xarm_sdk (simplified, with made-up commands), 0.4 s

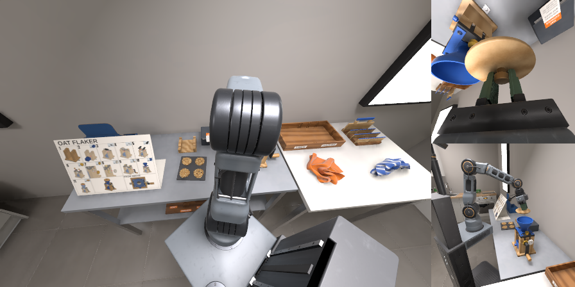R 304 -349 298, 11 -32 -94, 95 32 0, 22. Base. Head -44 49. Camera -4 113 742, 47 -46 -76, -70 -72 0
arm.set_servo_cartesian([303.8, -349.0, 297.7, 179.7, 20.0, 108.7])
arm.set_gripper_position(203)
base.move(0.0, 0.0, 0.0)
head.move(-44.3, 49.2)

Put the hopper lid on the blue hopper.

arm.set_servo_cartesian([283.4, -370.3, 304.0, 179.9, 20.0, 110.5])
arm.set_gripper_position(0)
